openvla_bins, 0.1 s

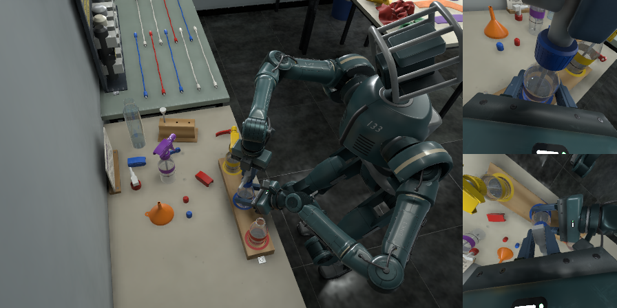R 55 62 1112, -4 61 79, 89 39 -25, 20. L 41 135 1198, -77 -6 63, 50 -66 56, 56. Base. Camera 1087, 4 -63 -78

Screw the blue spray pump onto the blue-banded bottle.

128 128 128 126 154 159 0 128 128 128 128 128 128 118 128 128 128
